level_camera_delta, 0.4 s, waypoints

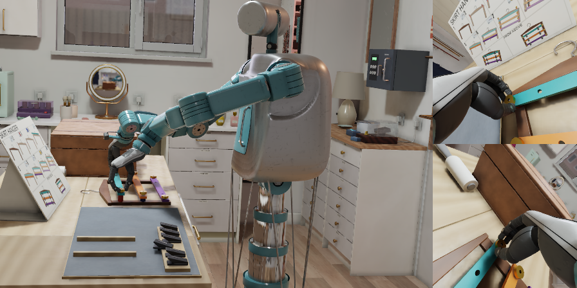R -369 470 2271, 0 100 0, -44 0 90, 17, tips 15 32 124, 23 63 125, 6 64 125. L -295 470 1960, -1 100 -1, 84 1 54, 16, tips 16 -31 124, 24 -63 125, 6 -61 124. Base. Camera 530, 1 15 99, 100 -5 0

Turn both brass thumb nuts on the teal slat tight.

R500500500500500500485t500511497i499496499m500493498 L501499502500502500485t502472489i497517494m500512495 B500500500
